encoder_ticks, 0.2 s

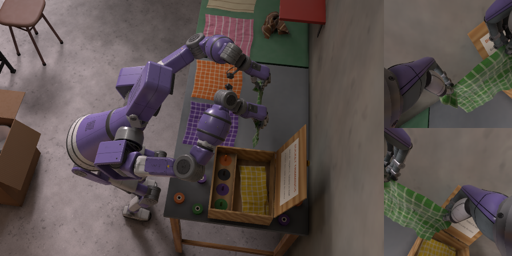R joints 150 14 -74 79 64 -92 58, 621 16 1131, 23 1 -97, 97 5 23, 0, tips 14 38 126, 21 53 126, 3 50 126, -12 47 122. L joints 144 42 -64 90 68 -91 40, 622 185 1133, 22 -1 -97, -97 6 -23, 0, tips 15 -37 125, 22 -48 125, 4 -47 125, -13 -47 122. Torso joints 267. Base. Camera 481 -859 2583, -7 49 -87, 99 14 -1
3753,2209,1212,2944,2777,1002,2710,0,14,38,126,21,53,126,3,50,126,-12,47,122,3682,2525,1315,3069,2824,1017,2501,0,15,-37,125,22,-48,125,4,-47,125,-13,-47,122,267,0,0,2048

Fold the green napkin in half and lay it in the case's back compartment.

3754,2140,1181,2884,2752,1038,2732,0,16,53,121,20,44,123,4,44,124,-12,48,122,3665,2579,1310,3058,2829,1070,2448,0,16,-51,121,20,-42,122,4,-45,124,-13,-47,122,267,0,0,2048
